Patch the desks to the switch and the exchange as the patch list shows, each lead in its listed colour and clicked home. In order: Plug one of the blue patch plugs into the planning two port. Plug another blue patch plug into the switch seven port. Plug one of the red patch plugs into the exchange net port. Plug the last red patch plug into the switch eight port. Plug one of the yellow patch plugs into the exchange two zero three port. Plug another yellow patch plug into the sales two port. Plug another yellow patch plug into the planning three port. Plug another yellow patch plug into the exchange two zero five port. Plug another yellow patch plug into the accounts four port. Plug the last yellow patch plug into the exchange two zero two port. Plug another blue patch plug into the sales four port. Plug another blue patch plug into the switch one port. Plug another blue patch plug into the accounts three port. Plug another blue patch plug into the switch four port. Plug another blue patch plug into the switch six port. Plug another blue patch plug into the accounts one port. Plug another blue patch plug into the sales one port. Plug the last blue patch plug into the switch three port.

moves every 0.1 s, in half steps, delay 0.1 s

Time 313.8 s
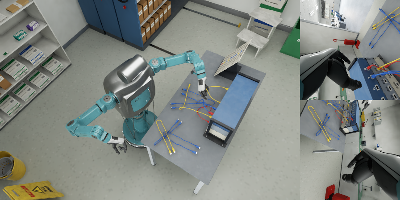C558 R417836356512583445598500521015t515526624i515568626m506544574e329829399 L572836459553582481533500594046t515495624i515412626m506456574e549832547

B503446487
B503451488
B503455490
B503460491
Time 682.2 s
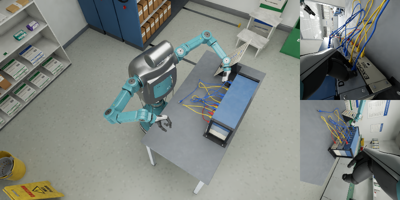C558 R501834398540576449579499561015t515526624i515568626m506544574e404827424 L643897522552574458561503579002t518466624i516442626m506456565e594833610

Lt497509500i500490500m500500506
L502494499t496509500i499490500m500500505
L491472505t498505500i499495500m500500505
L480448514t500501500m500500505
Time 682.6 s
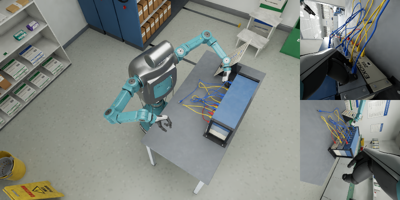C558 R502834398540576449579499561015t515526624i515568626m506544574e404827424 L643895522552574458560503580015t514475624i515432625m507457572e593832612

L468428521m499499506
L463414524i500501500
L456406523
L449402524498502501500m500500501
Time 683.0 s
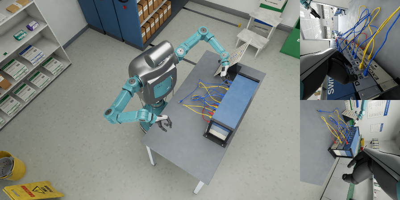C558 R502834398540576449579499561015t515526624i515568626m506544574e404827424 L636878527552574458560503580015t515474624i515432625m506456578e585827620

L443402526499506503500
L440406523501510502500m500500498
L436414521501516502500m500500498
L429420518502524503500m500500498
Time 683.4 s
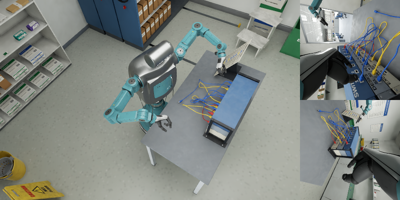C558 R502834398540576449579499561015t515526624i515568626m506544574e404827424 L623858532549574455565503576015t515474624i515432625m506456576e576822627

L422430513502530503500m500500498
L416442507503536505500
L415460500505540504500
L418476494505540504500
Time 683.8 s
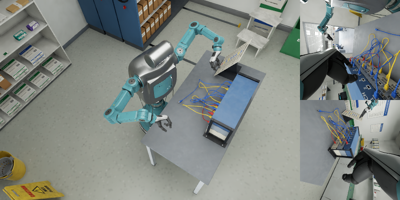C558 R502834398540576449579499561015t515526624i515568626m506544574e404827424 L605845533536577447581502558015t515474624i515433625m506456575e573823629

L422492489504540502500
L425502486504540502500
L428508486504540502500
L431510484504540502500
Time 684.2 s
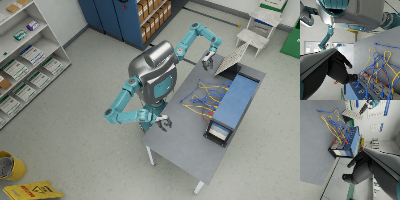C558 R502834398540576449579499561015t515526624i515568626m506544574e404827424 L588845531519579441594502533015t515474624i515433625m506456575e577824626

L435514484504540502500
L437518483505540501500
L437522483505540501500
L439526482504540500500
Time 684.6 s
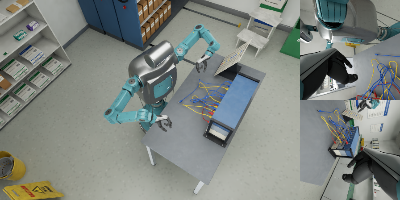C558 R502834398540576449579499561015t515526624i515568626m506544574e404827424 L574849527501581441600502504015t515474624i515433625m506456575e585826620

L441530481504538500500
L441532481504538500500
L442536480504540500500
L443540477504540500500
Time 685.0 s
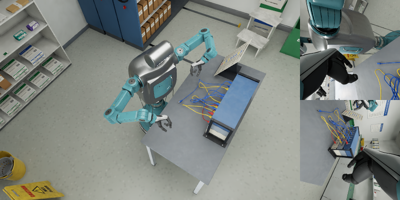C558 R502834398540576449579499561015t515526624i515568626m506544574e404827424 L561856523485583446597501476015t515474624i515433625m506456575e596829608

L440544477503538498500
L442550476503538498500
L444558475503538498500
L448564474505538497500e532538399
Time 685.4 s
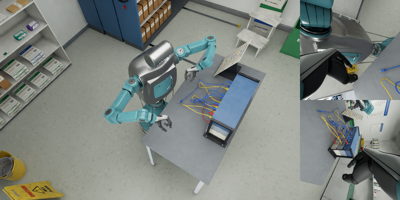C558 R502834398540576449579499561015t515526624i515568626m506544574e404827424 L548867518472585455586501449015t515474624i515433625m506456575e605836589

L453574474502538496500e520544398
L459584473502538496500e511550403
L466594473502536496500e502554411
L474602475501532495500
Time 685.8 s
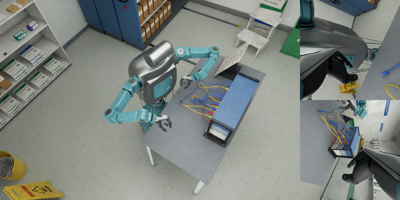C558 R502834398540576449579499561015t515526624i515568626m506544574e404827424 L538884513463586466569501427015t515474624i515433625m506456575e608847568

L484602479501524497500
L493598483501516497500
L502590487501508497500
L505580488
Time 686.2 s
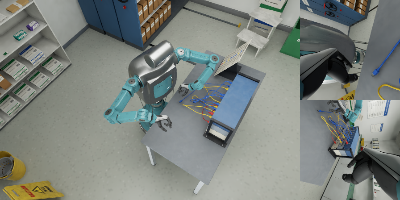C558 R502834398540576449579499561015t515526624i515568626m506544574e404827424 L536906510460587472558501419015t515474624i515433625m506456575e605858560

L507568492e491522496
L508556493e494514497
L505532497
hold
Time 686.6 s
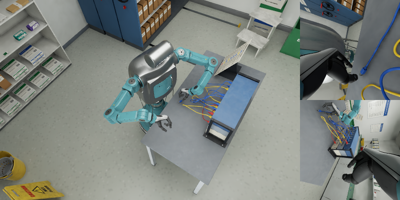C558 R502834398540576449579499561015t515526624i515568626m506544574e404827424 L537917508460587472558501419015t515474624i515433625m506456575e603862559

L500500500
hold
L500502500
L499518498498500501500
L496534498497500502500
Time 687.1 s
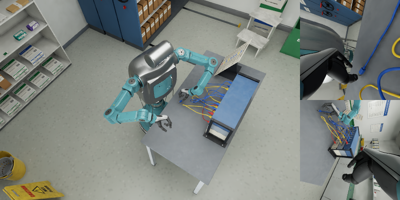C558 R502834398540576449579499561015t515526624i515568626m506544574e404827424 L537919508460587472558500419015t515474624i515433625m506456575e603862559

L496538498
L497534499
L498528501
L498522501
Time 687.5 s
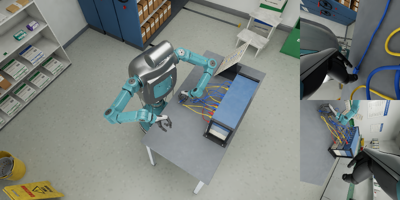C558 R502834398540576449579499561015t515526624i515568626m506544574e404827424 L537926508459587471558500419015t515474624i515433625m506456575e601866559

L500514500
hold
hold
Lt500497500i500502500
Lt500495500i500504500
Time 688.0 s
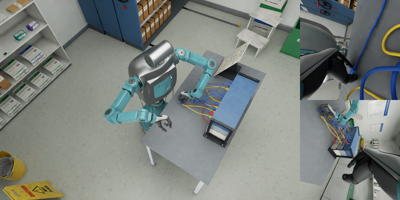C558 R502834398540576449579499561015t515526624i515568626m506544574e404827424 L537928508460587470558500419015t515474624i515433625m506456575e601866559

hold
Lt500495500i500505500
Lt500496500i500505500
Lt501495500i501505500
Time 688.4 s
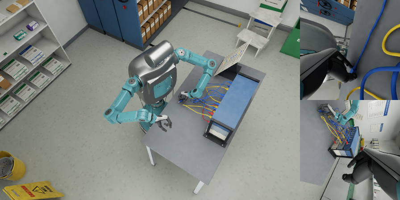C558 R502834398540576449579499561015t515526624i515568626m506544574e404827424 L537928508460587471558500419007t515468624i515436626m506456574e601866559

Lt501495500i501506500
Lt500495500i501507500
Lt500495500i501507500
Lt500495498i501508497
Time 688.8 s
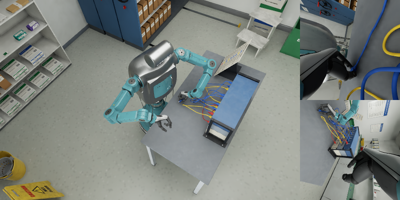C558 R502834398540576449579499561015t515526624i515568626m506544574e404827424 L537927508459587471558500419002t515465625i515440627m506456574e601866559

Lt502484494i503518493m500500497
Lt503475488i505527487
Lt503472487i505527486m500500497
Lt503472487i505528486m500500497
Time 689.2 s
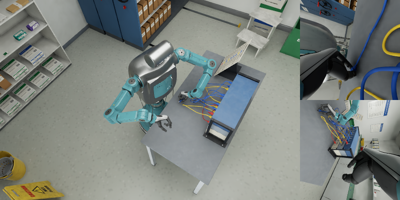C558 R501834398540576449579499561015t515526624i515568626m506544574e404827424 L536928508459587471558500419000t515463624i516441626m506456572e601866559

L502502499t503473488m500500497
Lm500500497
Lm500500497
hold
Lm500500497
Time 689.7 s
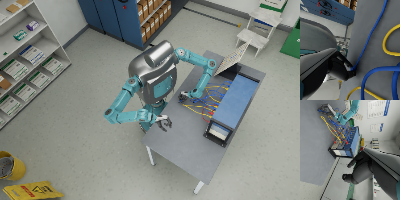C558 R501834398540576449579499561015t515526624i515568626m506544574e404827424 L536927508459587471558500419000t515463624i517441626m506456567e601866559

hold
L502498499t504473488m500500497
L503480501
L505458501t504476490i504526488m500500497
L509442504500494500500t503483494i502519493m500499498
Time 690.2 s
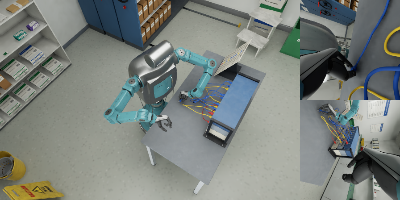C558 R502834398540576449579499561015t515526624i515568626m506544574e404827424 L537923508460587470559500419000t515463624i517441626m506456564e602865560

L511434507500486500500t502488496i501514495
L517436509500476500500
L520440511500468500500e516456556
L521444513500464500500t502484495i503517494
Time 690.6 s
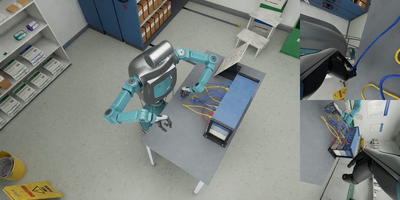C558 R502834398540576449579499561015t515526624i515568626m506544574e404827424 L541910510466587464571499430001t516464624i516441626m506455563e605857568

L524448514500462500500t502487496i503514495
L524454514501460502500i502514495
L527456515501460502500
L529458514500462500500
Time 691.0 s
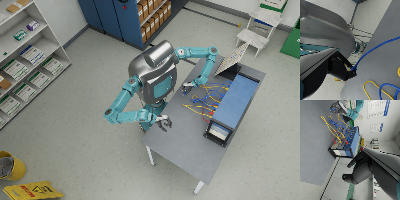C558 R502834398540576449579499561015t515526624i515568626m506544574e404827424 L547899512477587456588499453001t516464624i516441626m506455563e605848583

L529460514500462500500
L530464513500462500500
L531466510500462500500
L533470509501462502500
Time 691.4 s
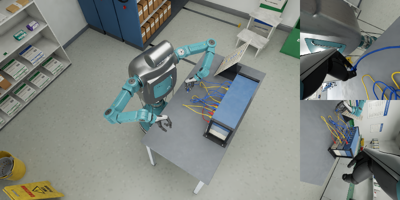C558 R502834398540576449579499561015t515526624i515568626m506544574e404827424 L553891515491587452598499480001t516464624i516441626m506455563e602839596

L534470508501462502500
L534472508500462500500
L537474504500462500500
L540478502500462500500
